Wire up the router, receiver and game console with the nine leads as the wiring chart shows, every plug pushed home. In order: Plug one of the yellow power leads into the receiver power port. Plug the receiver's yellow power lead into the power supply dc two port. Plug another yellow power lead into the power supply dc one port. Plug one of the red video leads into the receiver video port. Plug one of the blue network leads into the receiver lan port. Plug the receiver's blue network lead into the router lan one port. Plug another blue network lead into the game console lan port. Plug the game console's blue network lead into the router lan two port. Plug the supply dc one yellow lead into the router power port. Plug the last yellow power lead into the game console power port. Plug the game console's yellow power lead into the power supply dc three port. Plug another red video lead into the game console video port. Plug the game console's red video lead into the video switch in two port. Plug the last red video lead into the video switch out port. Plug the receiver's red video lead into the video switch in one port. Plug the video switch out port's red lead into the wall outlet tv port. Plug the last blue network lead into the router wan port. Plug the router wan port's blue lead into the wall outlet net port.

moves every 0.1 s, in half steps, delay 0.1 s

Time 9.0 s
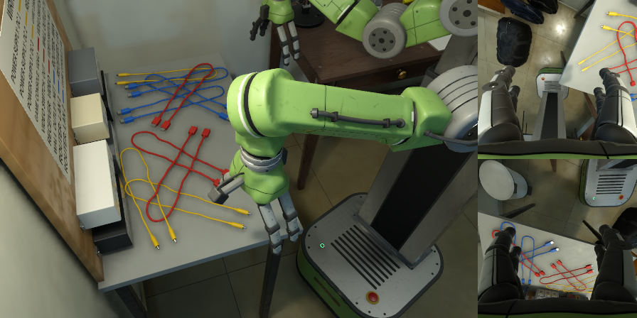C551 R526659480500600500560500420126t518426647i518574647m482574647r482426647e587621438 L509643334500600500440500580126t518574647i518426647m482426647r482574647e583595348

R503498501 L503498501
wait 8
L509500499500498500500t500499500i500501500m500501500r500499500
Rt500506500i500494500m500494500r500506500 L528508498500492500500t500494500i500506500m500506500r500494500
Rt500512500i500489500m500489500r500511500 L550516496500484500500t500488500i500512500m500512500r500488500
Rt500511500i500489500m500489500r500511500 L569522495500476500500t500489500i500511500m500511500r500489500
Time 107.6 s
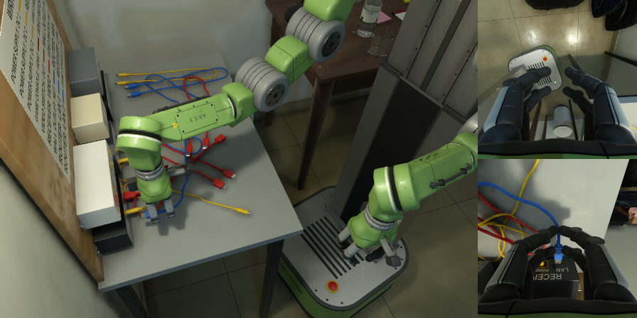C551 R455696365501600498532498405000t519494647i518509647m482513645r482490645e514641416 L569698341499600500402500480020t518518647i518482647m482482647r482518647e633647382

R478528488
R481514496
hold
hold
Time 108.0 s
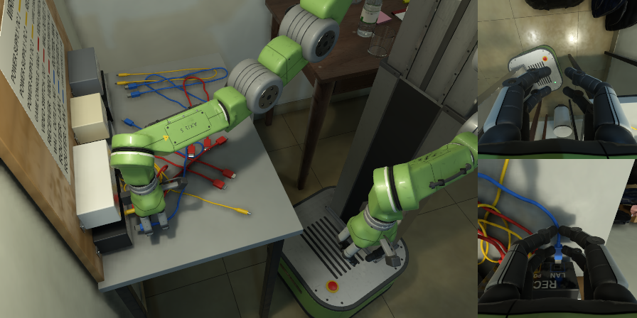C551 R451701362501600498532498405000t519494647i518509647m482513645r482490645e511639413 L568698341500600500402500480020t518518647i518482647m482482647r482518647e633647382

R501498502498500501500
R501498502
hold
R499498503
R497498502
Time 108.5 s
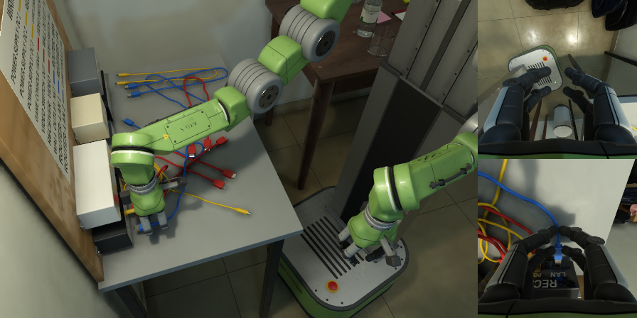C551 R451701362500600497532497405000t519494647i518509647m482513645r482490645e511639413 L569698341500600500402500480020t518518647i518482647m482482647r482518647e633647382

R494500499500498500500
R492500498
R487498499498498501500
R486498497
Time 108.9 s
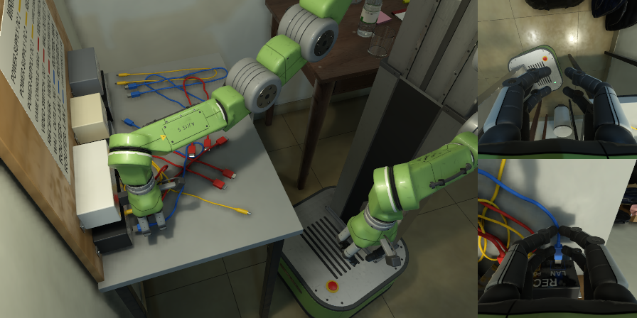C551 R449702362500600497533497406000t519494647i518509647m482513645r482490645e509638412 L569698341500600500402500480020t518518647i518482647m482482647r482518647e633647382

R489496498
R493496500
R494496499
R497498499
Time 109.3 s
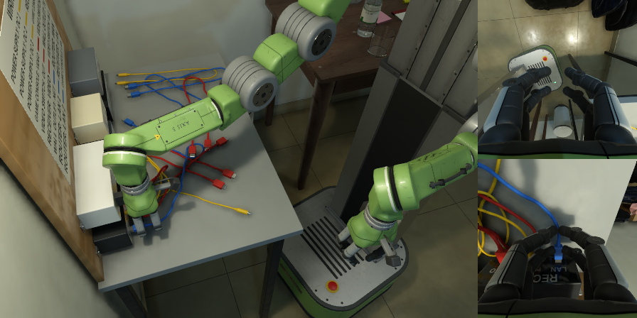C551 R447701362500600496533497406000t519494647i518509647m482513645r482490645e507636412 L569698341499600500402500480020t518518647i518482647m482482647r482518647e633647382

hold
hold
hold
hold
hold
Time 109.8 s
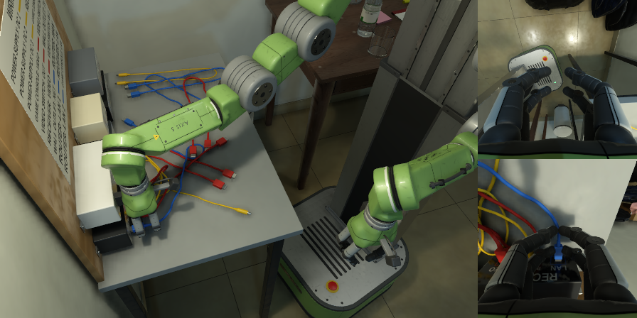C551 R446701361500600496533497406000t519494647i518509647m482513645r482490645e507636411 L569698341500600500402500480020t518518647i518482647m482482647r482518647e633647382

R497498499
R494498499
R489496498
R483496497
R482496495
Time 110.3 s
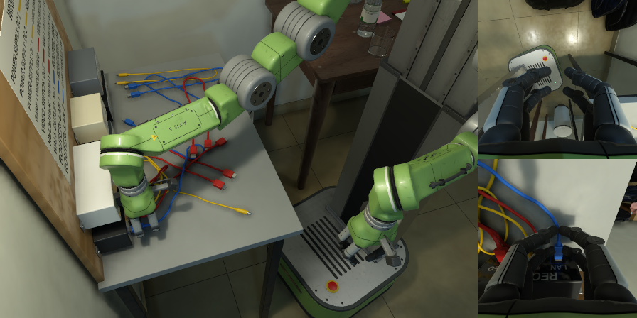C551 R445701361500600496533497406000t519494647i518509647m482513645r482490645e505634410 L569698341499600500402500480020t518518647i518482647m482482647r482518647e633647382

R488498496
R492498498
R497498499
R501498502
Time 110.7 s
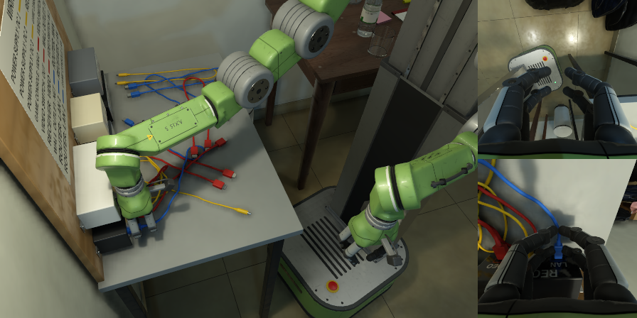C551 R444701361501600497533497406000t519494647i518509647m482513645r482490645e504633410 L569698341499600500402499480020t518518647i518482647m482482647r482518647e633647382

R504498502
hold
hold
Rt500542465i500446446m500448453r500550454
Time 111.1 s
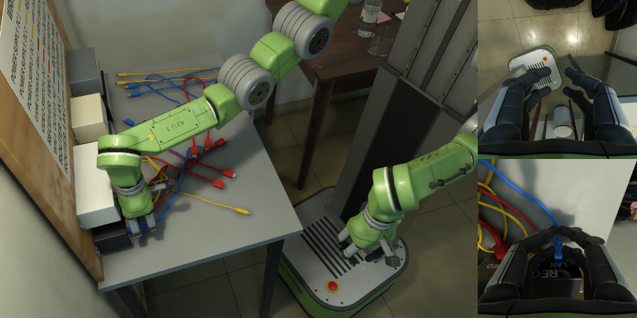C551 R444701361500600496533497406000t519494647i518509647m482513645r482490645e505634410 L568698341500600500402500480020t518518647i518482647m482482647r482518647e633647382

Rt500532476i500455463m500456468r500541469
Rt500508493i500482489m500481491r500516492
Rt500490499i500506499m500503500r500495501
Rt500487500i500511500m500506501r500492502
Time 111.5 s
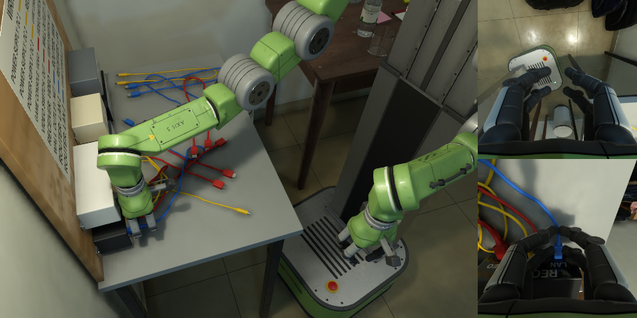C551 R445701361500600496533497406000t519492646i518508646m482514646r482488645e505634410 L569698341500600500402500480020t518518647i518482647m482482647r482518647e633647382

Rt500487501i500513501m500506501r500491501
Rt500494501m500505501r500494501
Rt500500501i500502500m500501500r500498500
R503496501t500502500r500501500
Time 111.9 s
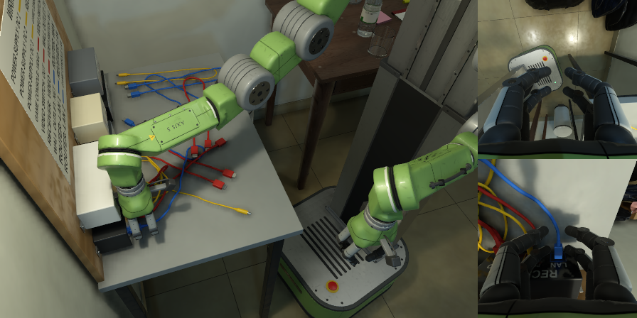C551 R445701361500600496533497406025t519479646i518520646m482520647r482480647e506634411 L569698341500600500402500480020t518518647i518482647m482482647r482518647e633647382

R504490502
R509482503
R524470511
R539464519500496500500
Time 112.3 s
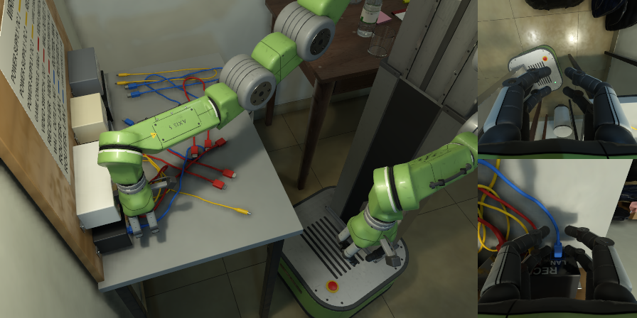C551 R447698362500600496533496406022t519481646i518519646m482519646r482481646e508636412 L569698341500600500402500480020t518518647i518482647m482482647r482518647e633647382

R548468543502482499500
R548478569502466499500
R537488595502448499500
R525498613503432501500
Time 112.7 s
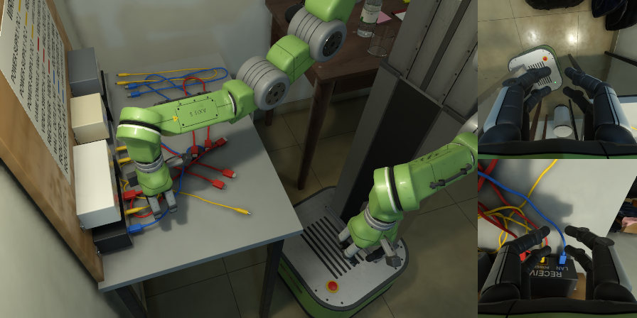C551 R455693372500600496549497413022t519481646i518519646m482519646r482481646e515642419 L569698341500600500402500480020t518518647i518482647m482482647r482518647e633647382

R520502624504424499500
R519502627504422499500
R518502625503422501500
R518504625503422501500
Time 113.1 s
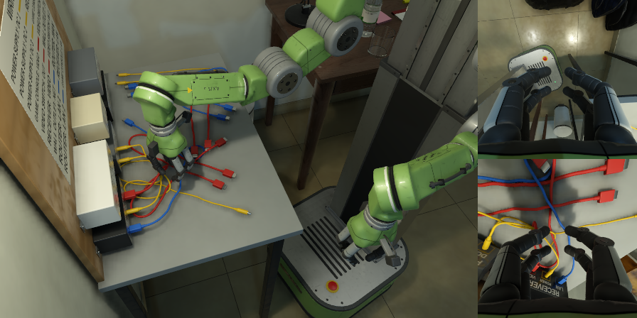C551 R459693398500600498588498452022t519481646i518519646m482519646r482481646e525646433 L569698341500600500402500480020t518518647i518482647m482482647r482518647e633647382

R518506628503422501500
R518508625503424501500
R518518613504438502500
R515528598504454502500
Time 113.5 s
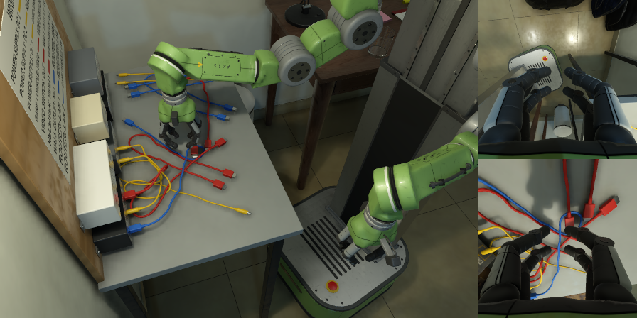C551 R463694425500600498600500506022t519481646i518519646m482519646r482481646e535646444 L569698341500600500402500480020t518518647i518482647m482482647r482518647e633647382

R510532570503472501500
R505526540502488499500
R504516517
hold
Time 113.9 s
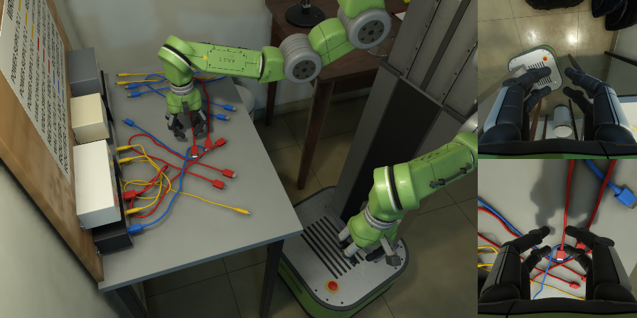C551 R465700438500600499597500523022t519481646i518519646m482519646r482481646e540647449 L569698341499600500402500480020t518518647i518482647m482482647r482518647e633647382

hold
hold
R508502497509508503500r500501500
R514504493519518504500t500511496i500485495m500484494r500516494
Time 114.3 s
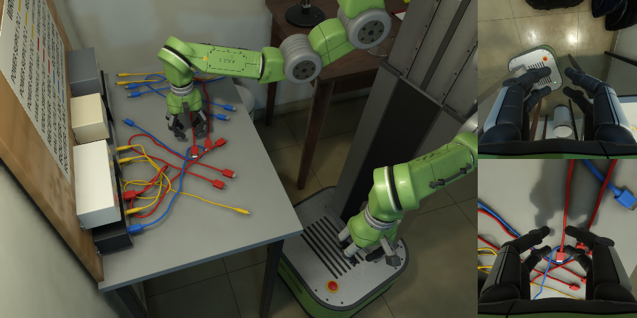C551 R465701438500600500597500523022t519481646i518519646m482519646r482481646e540648449 L569698341500600500402500480020t518518647i518482647m482482647r482518647e633647382

R518510488524526503500t500502500i500499500m500498500r500502500
R519516485527526504500t500508497i500489496m500489496r500511496
R513520491518518502500t500496502i500504503m500505503r500494503
R507522496510510501500i500504502
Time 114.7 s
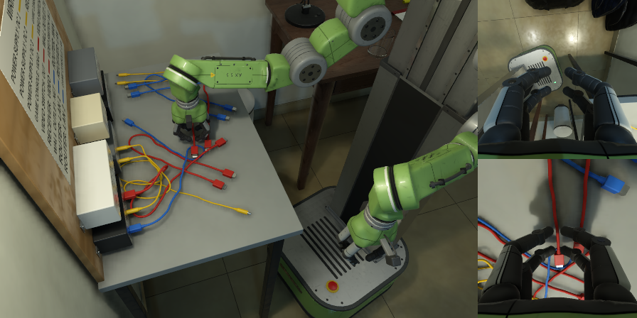C551 R469704436499598518600500505006t519489644i518511644m482510644r482491644e543649447 L569698341500600500402500480020t518518647i518482647m482482647r482518647e633647382

R502518499
R503512501
R503506501
Rm500502500r500498500
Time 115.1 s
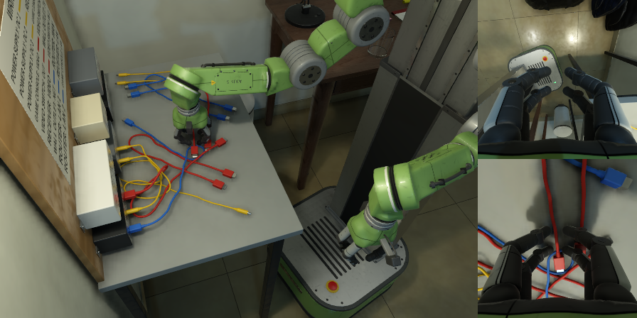C551 R469706436499598521600501502017t519484646i518516646m482515646r482485646e542650446 L569698341499600500402499480020t518518647i518482647m482482647r482518647e633647382

hold
R501506502m500503501r500498501
Rt500502500i500498500m500500501r500501501
Rt500505500i500496500m500498501r500503501
Rm500497501r500503501
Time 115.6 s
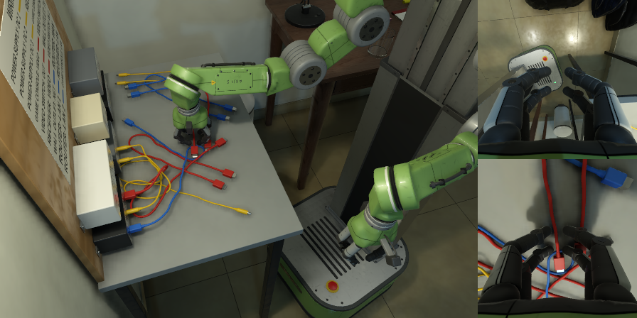C551 R469706436499598521600501502015t519485646i518516646m482515646r482485646e542650446 L569698341499600500402499480020t518518647i518482647m482482647r482518647e633647382

Rt500505500i500496500m500496500r500504500
Rt500505500i500496500m500495500r500505500
Rt500505500i500496500m500495500r500505500
Rt500505500i500496500m500495500r500505500
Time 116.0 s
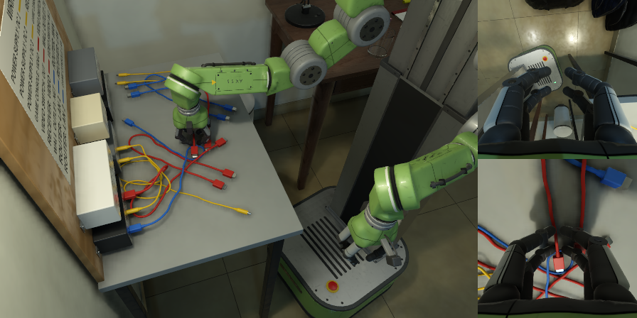C551 R469706435499598521600500502002t519492646i518510646m482514647r482490647e542650446 L569698341499600500402499480020t518518647i518482647m482482647r482518647e633647382

Rt500505500i500496500m500495500r500505500
Rt500505500i500495500m500494500r500505500
R501500502t500505500i500495500r500505500
R501492502i500494499m500493499r500506499
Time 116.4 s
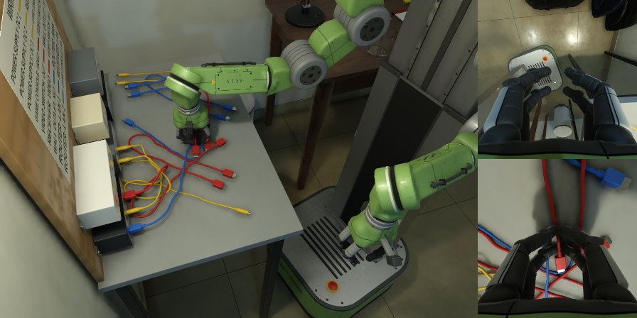C551 R469706435499598520600500503000t519496647i518509648m482513647r482493647e542650446 L569698341499600500402499480020t518518647i518482647m482482647r482518647e633647382

R498480501i500492499m500492499r500507499
R499470503t500504498i500495498m500495498r500505498
R501474512t500519489i500474485m500473486r500526485
R497482524t500534476i500455464m500454465r500545463
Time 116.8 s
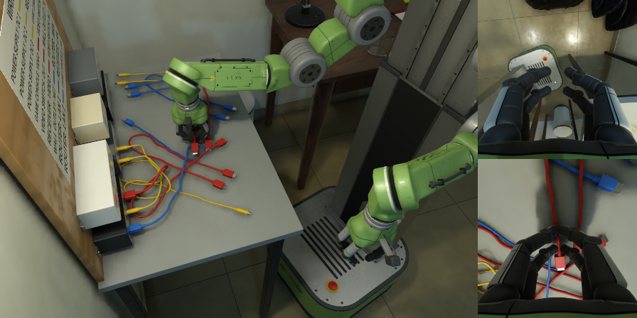C551 R469702436499598521600500503000t519496648i518508648m482512649r482493648e542649446 L568698341500600500402500480020t518518647i518482647m482482647r482518647e633647382

R490490543500498500500t499543461i500445441m500443442r500555439
R485498558r500555440
R484504563500498500500t500541463
R485508560500498500500t500539467i500446446m500445447r500553445
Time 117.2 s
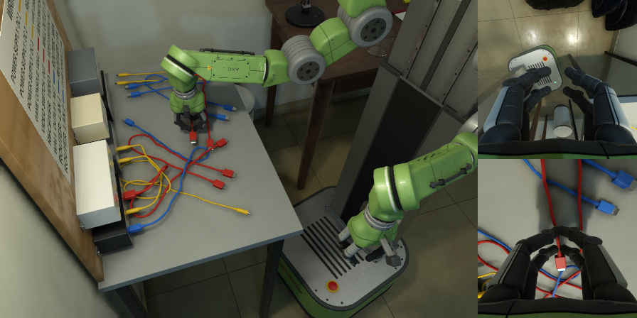C551 R466700446499598521600500504000t518499646i518508648m482511648r482494648e542648448 L569698341499600500402500480020t518518647i518482647m482482647r482518647e633647382

R487516549t500535473i500450456m500449457r500550455
R492522534501498502500t500532477i500453462m500452463r500547461
R496522519t500533476i500452460m500451461r500548459
R498516511t500534474i500451458m500450459r500548457
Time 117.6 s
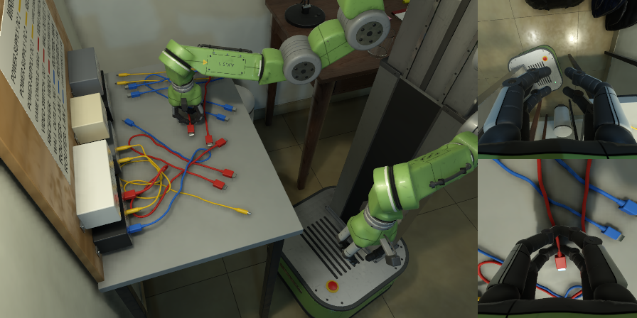C551 R464705455499598521600500505000t519499646i518507648m482511648r482494648e541649449 L569698341500600500402500480020t518518647i518482647m482482647r482518647e633647382

R501508504i500451457m500450458r500549456
Rt499535472i500450456m500449457r500550455
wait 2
Rt500531477i500454462m500453463r500546461
Rt500512490i500474482m500472482r500526482
Rt500489498i500503496m500499496r500496496
